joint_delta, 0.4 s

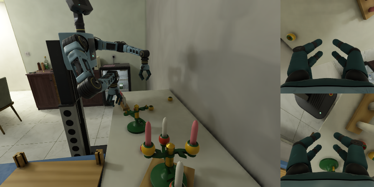R joints 23 43 -72 129 35 -93 41, 253 -111 97, -1 0 -100, 81 58 -1, 31, tips 19 -24 131, 19 24 131, -19 24 131, -19 -24 131. L joints 83 34 -95 85 -95 80 -154, 522 150 214, 0 -1 -100, -90 43 0, 25, tips 19 21 131, 19 -20 131, -19 -20 131, -19 21 131. Torso joints 835. Base. Camera 353 -1082 532, 9 93 -35, 99 -11 -2

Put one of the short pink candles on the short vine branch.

R505338482464466391616512t500494500i500506500m500506500r500494500 L500500500500500500500499t500500500i500500500m500499500r500500500 B500500500
